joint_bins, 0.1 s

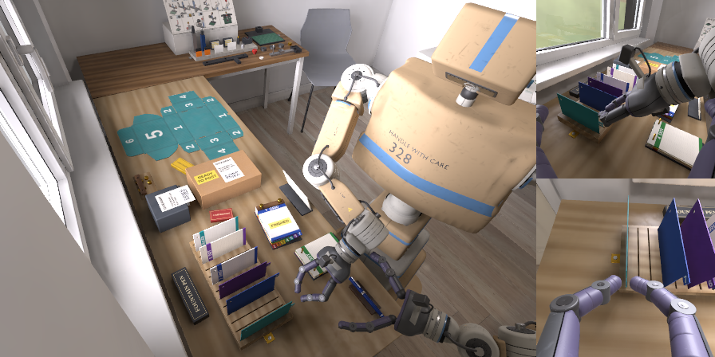R joints 56 -10 -86 72 68 -99 117, 518 -32 134, 68 -18 -71, -25 -97 1, 8, tips 0 -13 146, 0 12 146. L joints 47 37 -40 93 -49 20 146, 466 66 243, 19 -96 -19, -96 -22 16, 126, tips 0 90 135, 0 -90 136. Torso joints 426. Base. Camera 861 111 914, -52 -45 -72, -70 71 7

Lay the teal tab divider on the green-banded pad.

128 129 128 129 128 128 128 17 128 128 128 128 128 128 128 128 128 128 128 128 128 255 128 128 128 128 128 128 128 128 128 128
